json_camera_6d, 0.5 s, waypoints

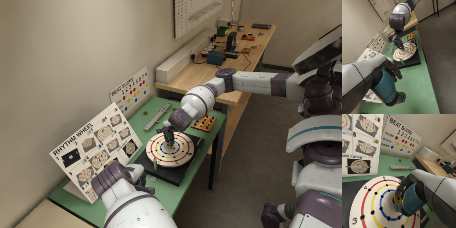R -5 143 1183, 3 80 59, -26 -57 78, 17, tips 20 39 153, 34 77 154, 8 75 153. L -120 285 811, 2 80 60, -5 60 -80, 42, tips 22 -27 153, 34 -89 154, 9 -89 154. Base. Camera 923, -4 -80 -60
{"right": {"position": [-0.005, 0.143, 1.183], "rotation": [-0.964, 0.178, -0.197, -0.264, -0.567, 0.780], "gripper": 0.017, "thumb": [0.020, 0.039, 0.153], "index": [0.034, 0.077, 0.154], "middle": [0.008, 0.075, 0.153]}, "left": {"position": [-0.120, 0.285, 0.811], "rotation": [0.998, 0.012, -0.055, -0.052, 0.599, -0.799], "gripper": 0.042, "thumb": [0.022, -0.027, 0.153], "index": [0.034, -0.089, 0.154], "middle": [0.009, -0.089, 0.154]}, "base": [0.000, 0.000, 0.000]}

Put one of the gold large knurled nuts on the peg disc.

{"right": {"position": [-0.005, 0.140, 1.184], "rotation": [-0.998, 0.056, -0.004, -0.037, -0.599, 0.800], "gripper": 0.002, "thumb": [0.023, 0.054, 0.149], "index": [0.032, 0.069, 0.152], "middle": [0.009, 0.070, 0.152]}, "left": {"position": [-0.120, 0.286, 0.811], "rotation": [0.998, 0.012, -0.056, -0.052, 0.599, -0.799], "gripper": 0.042, "thumb": [0.022, -0.026, 0.153], "index": [0.034, -0.089, 0.154], "middle": [0.009, -0.090, 0.154]}, "base": [0.000, 0.000, 0.000]}
